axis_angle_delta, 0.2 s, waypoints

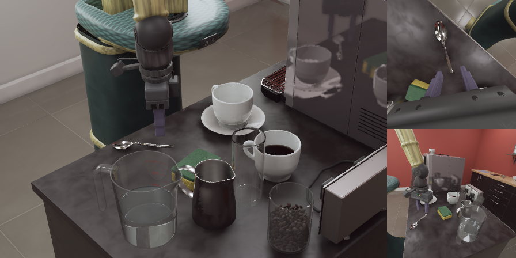R 355 -246 58, 0 0 -100, -77 64 0, 42. Camera 1284 -930 814, -64 53 -56, 66 75 -3

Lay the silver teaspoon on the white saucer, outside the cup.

position: -0.1 -0.5 -1.6; rotation: -0.59 -0.16 0.79 0.5
